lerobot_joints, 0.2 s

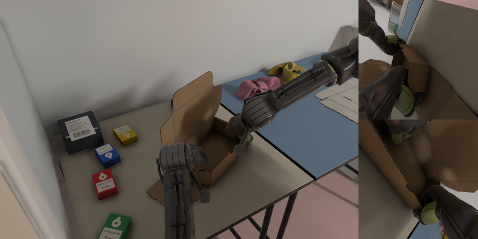R joints 99 4 -115 84 65 -80 57, 530 -33 32, -4 -56 -83, 94 27 -22, 0, tips 15 40 123, 17 54 123, 6 45 63, -10 43 55, -22 42 51. L joints 36 35 -28 98 63 -71 -63, 545 181 5, 47 8 -88, -12 99 3, 0, tips 11 -33 109, 20 -47 105, 6 -46 63, -10 -43 55, -22 -42 50. Torso joints 285. Base. Camera 70 495 616, 69 -42 -59, -54 -84 -3
{"right_j1.pos": 98.9, "right_j2.pos": 4.1, "right_j3.pos": -114.7, "right_j4.pos": 83.9, "right_j5.pos": 65.3, "right_j6.pos": -79.9, "right_j7.pos": 56.5, "right_grip.pos": 0, "right_thumb_x.pos": 14.9, "right_thumb_y.pos": 39.7, "right_thumb_z.pos": 123.3, "right_index_x.pos": 16.7, "right_index_y.pos": 53.7, "right_index_z.pos": 123.4, "right_middle_x.pos": 6.3, "right_middle_y.pos": 45.3, "right_middle_z.pos": 62.8, "right_ring_x.pos": -10.2, "right_ring_y.pos": 42.8, "right_ring_z.pos": 55.4, "right_little_x.pos": -21.9, "right_little_y.pos": 41.7, "right_little_z.pos": 51.2, "left_j1.pos": 35.5, "left_j2.pos": 35.3, "left_j3.pos": -28.1, "left_j4.pos": 98.3, "left_j5.pos": 62.8, "left_j6.pos": -70.9, "left_j7.pos": -62.6, "left_grip.pos": 0, "left_thumb_x.pos": 11.5, "left_thumb_y.pos": -32.9, "left_thumb_z.pos": 108.6, "left_index_x.pos": 20.2, "left_index_y.pos": -46.8, "left_index_z.pos": 105.4, "left_middle_x.pos": 6.5, "left_middle_y.pos": -46.3, "left_middle_z.pos": 63.1, "left_ring_x.pos": -10.0, "left_ring_y.pos": -43.4, "left_ring_z.pos": 55.0, "left_little_x.pos": -22.0, "left_little_y.pos": -41.6, "left_little_z.pos": 50.5, "t1.pos": 285.2, "forward.pos": 0.0, "left.pos": 0.0, "turn_left.pos": 0.0}

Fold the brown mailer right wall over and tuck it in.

{"right_j1.pos": 99.1, "right_j2.pos": 4.0, "right_j3.pos": -114.0, "right_j4.pos": 88.2, "right_j5.pos": 66.4, "right_j6.pos": -84.7, "right_j7.pos": 63.1, "right_grip.pos": 0, "right_thumb_x.pos": 15.8, "right_thumb_y.pos": 48.9, "right_thumb_z.pos": 120.1, "right_index_x.pos": 18.7, "right_index_y.pos": 43.7, "right_index_z.pos": 120.4, "right_middle_x.pos": 6.3, "right_middle_y.pos": 44.7, "right_middle_z.pos": 62.8, "right_ring_x.pos": -10.2, "right_ring_y.pos": 43.7, "right_ring_z.pos": 55.5, "right_little_x.pos": -21.1, "right_little_y.pos": 40.8, "right_little_z.pos": 51.8, "left_j1.pos": 37.0, "left_j2.pos": 33.2, "left_j3.pos": -29.6, "left_j4.pos": 96.4, "left_j5.pos": 62.0, "left_j6.pos": -70.8, "left_j7.pos": -63.1, "left_grip.pos": 0, "left_thumb_x.pos": 15.6, "left_thumb_y.pos": -44.8, "left_thumb_z.pos": 101.8, "left_index_x.pos": 21.1, "left_index_y.pos": -42.7, "left_index_z.pos": 102.4, "left_middle_x.pos": 6.4, "left_middle_y.pos": -45.0, "left_middle_z.pos": 62.9, "left_ring_x.pos": -10.2, "left_ring_y.pos": -43.3, "left_ring_z.pos": 55.3, "left_little_x.pos": -21.3, "left_little_y.pos": -40.8, "left_little_z.pos": 51.1, "t1.pos": 285.2, "forward.pos": -0.2, "left.pos": -0.1, "turn_left.pos": 0.0}
